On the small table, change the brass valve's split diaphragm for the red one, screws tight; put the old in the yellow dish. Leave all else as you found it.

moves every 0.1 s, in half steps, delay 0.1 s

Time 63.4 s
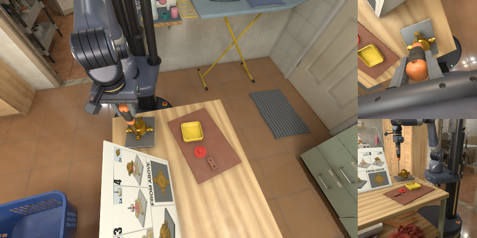C558 R460607322500600502400500504031e433538401

R498496501500610500500
R498498501500612500500
R498498501500612500500
R498498501498614501500
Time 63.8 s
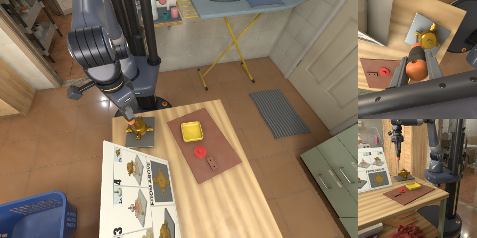C558 R460607322502600501436501576031e433538401

R498498501500616503500
R498500501500614500500
R498500501500612500500
R497498502500612500500
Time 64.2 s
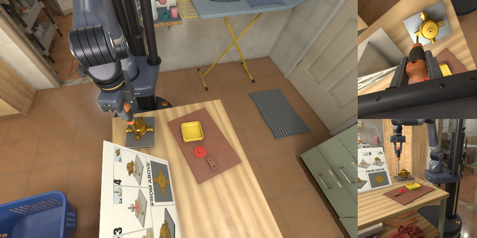C558 R460607322502600499517501598031e433537402

R498498501500614500500
R498498501500614500500
R498498501500616500500
R498498501500614500500
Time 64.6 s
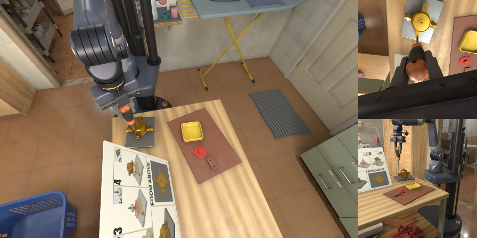C558 R460607322500600498587501550031e433537402

R498498501500614500500
R497498502500614500500
R497498502498612501500
R498498501498614501500
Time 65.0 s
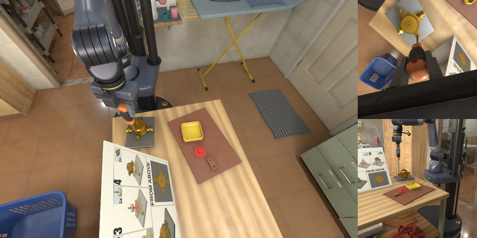C558 R460607322499600499594500465031e433537402

R500500503500614500500
R500500503500614500500
R498498501500614500500
R498498501500606500500
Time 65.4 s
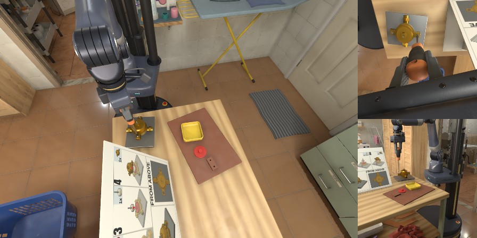C558 R460607322498600500544501410031e433538401

R497506502500566500500
R497510502500514500500
R498506501500456500500
R498504501500408500500
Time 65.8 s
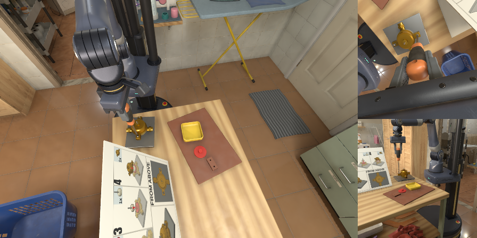C558 R460608322498600501502501400031e433538401

R498502501500388500500
R498502501500384500500
R498502501500382500500
R498502501500382500500
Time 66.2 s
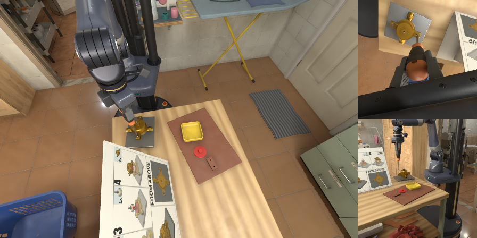C558 R460608322498600499575500434031e433537402

R498502501502382499500
R498502501502384499500
R498502501500382500500
R500502503500382500500
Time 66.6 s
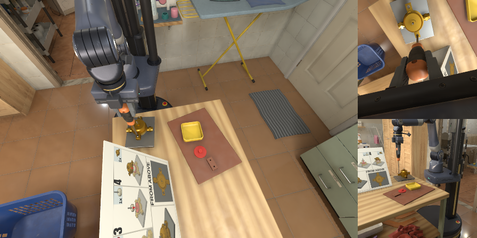C558 R460608322500600498599501516031e433537402

R498502501500384500500
R498502501502384499500
R498502501502384499500
R500502503500382500500
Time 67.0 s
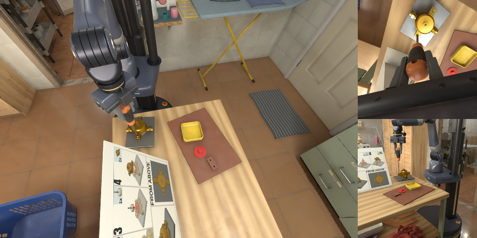C558 R460608322501600498559501580031e433537402

R500502503500384500500
R498502501500382500500
R498502501502382499500
R498502501500384500500
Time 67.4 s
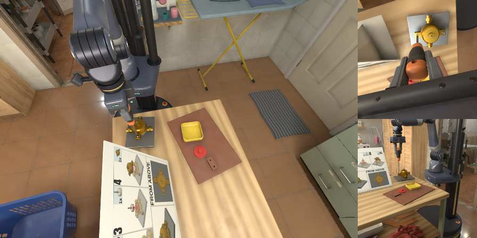C558 R460608322502600500465501594031e433537402

R500502503500384500500
R498502501500382500500
R497502502502382499500
R497502502500392497500
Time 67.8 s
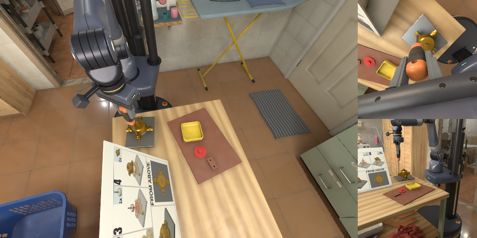C558 R460608322501600501409500542031e433538401

R497502502500432500500
R498502501500476500500
hold
hold
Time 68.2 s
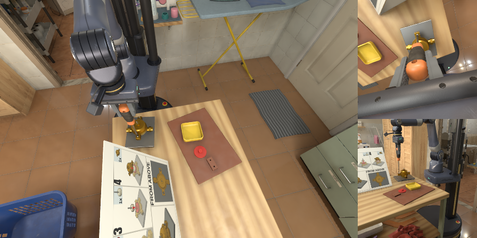C558 R460608322500600502400501492031e433538400

R500496503500506500500
R500490503500518500500
R498488501500556500500
R498494501500594500500
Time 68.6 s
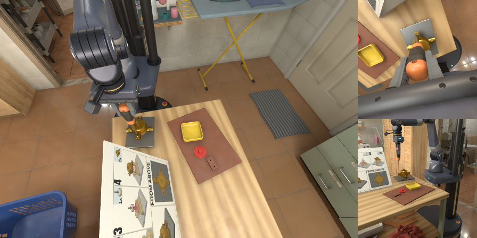C558 R460607322501600502400501504031e433538401

R498498501500610500500
R498498501500614500500
R498498501500612500500
R498498501501614502500
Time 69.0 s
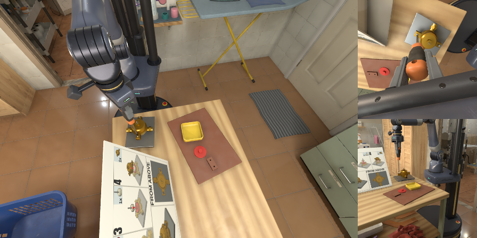C558 R460607322502600501436501577031e433537401

R498498501501614502500
R498500501498614501500
R498500501498614501500
R498498501500614500500
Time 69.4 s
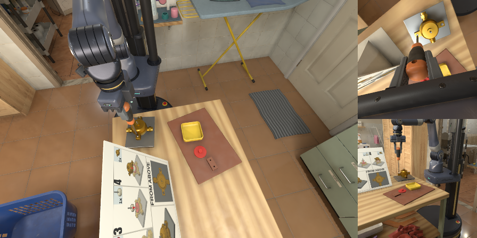C558 R460607322501600499517501598031e433537402

R498498501500614500500
R497498502500614500500
R497498502500614500500
R498498501500614500500
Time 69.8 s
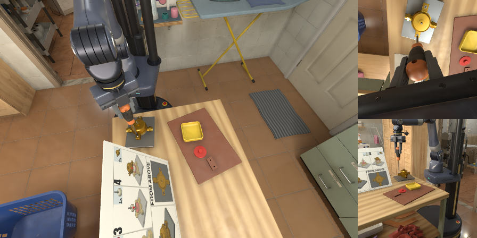C558 R460607322500600498587501550031e433537402

R498498501500614500500
R498498501500614500500
R498498501500614500500
R498498501498614501500
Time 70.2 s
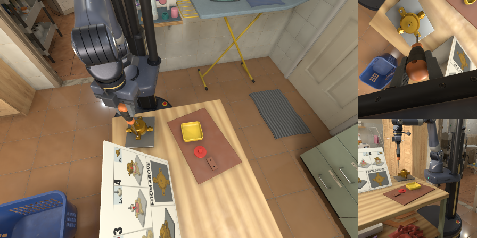C558 R460607322499600499594501466031e433537402

R497500502498614501500
R500500503500614500500
R500498503500614500500
R498498501500606500500
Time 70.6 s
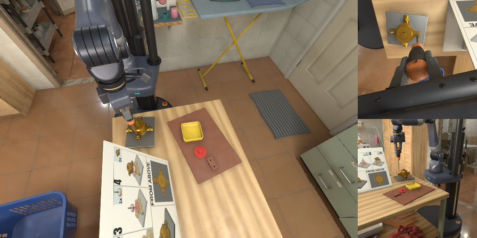C558 R460607322498600500534501406031e433537401

R498506501500566500500
R498512501500516500500
R498508501500454500500
R498502501500408500500
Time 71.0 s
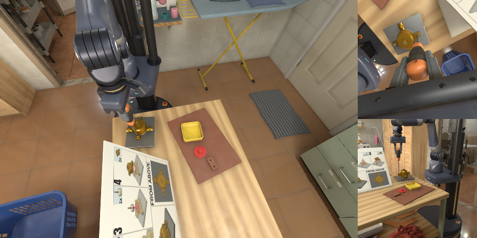C558 R460608322498600501502501400031e434538401

R498502501500388500500
R498502501500382500500
R498502501502382499500
R498502501502384499500
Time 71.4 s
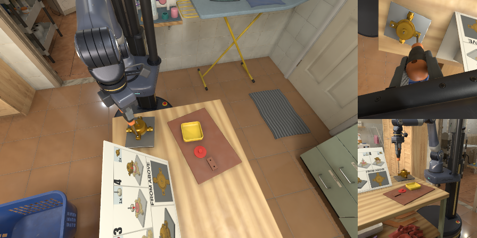C558 R460608322498600499575501434031e433537401

R498502501502382499500
R498502501500382500500
R500502503500382500500
R498502501502384499500
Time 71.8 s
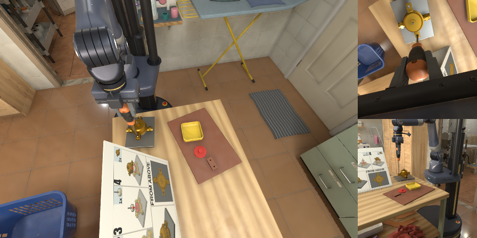C558 R460608322499600498599501517031e433537402

R498502501502384499500
R498502501502382499500
R498502504500382500500
R498502504500382500500
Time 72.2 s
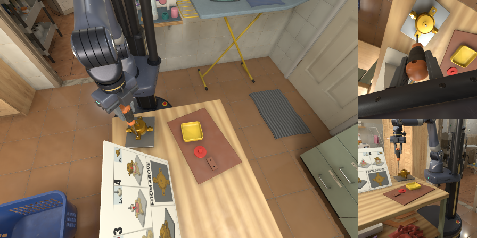C558 R460608322501600499550501587031e433537402

R498502501502384499500
R498502501502384499500
R497502502500382500500
R498502504500382500500
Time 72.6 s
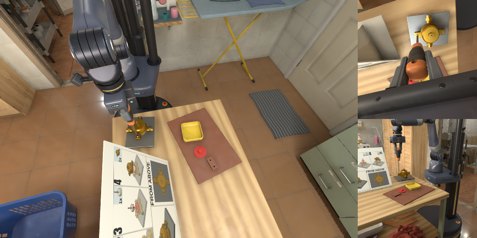C558 R460608322502600500465501594031e433537401

R498502501500384500500
R498502501502382499500
R498502501502382499500
R497502502500392500500
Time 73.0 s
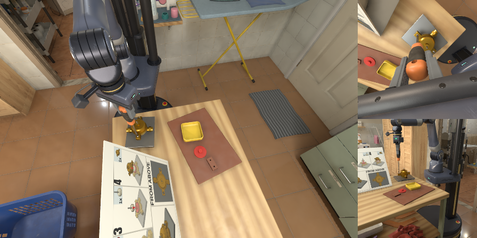C558 R460608322501600502406500533031e433538401

R498502504500430500500
hold
R498502501
hold
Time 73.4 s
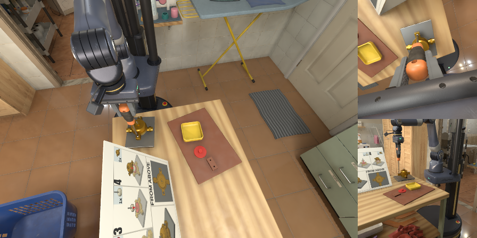C558 R460608322500600502400500492031e433538401

hold
R497496502500504500500
R497490502500516500500
R498488501500552500500
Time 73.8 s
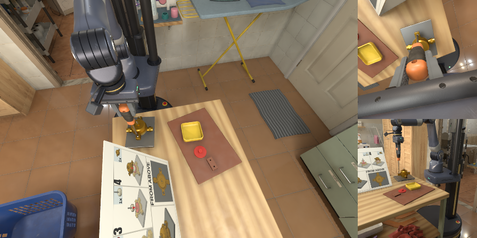C558 R460608322500600502400500494031e433538400

R498494501500588500500
R498498501500602500500
R498498501500604500500
R498498501498606501500
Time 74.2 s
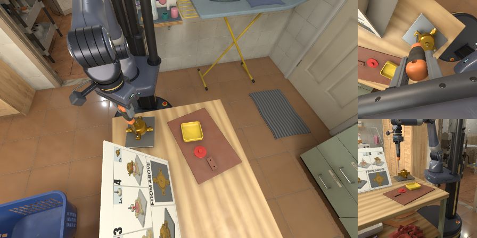C558 R460607322502600501418501557031e433538401

R498498501498606501500
R500498503500604500500
R498500501500604500500
R498500501500606500500
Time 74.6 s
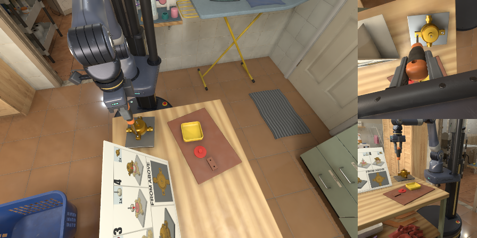C558 R460607322502600499484501599031e433537402

R498498501500606500500
R498498501500606500500
R498498501500606500500
R498498501500604500500
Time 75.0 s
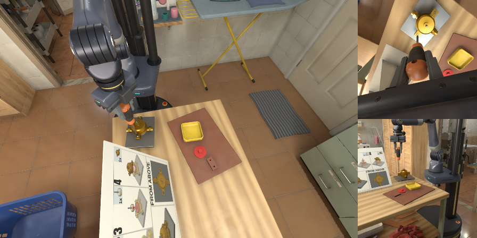C558 R460607322501600498560501580031e433537402

R498498501500606500500
R497498502500606500500
R497500502500600500500
R498506501500560500500
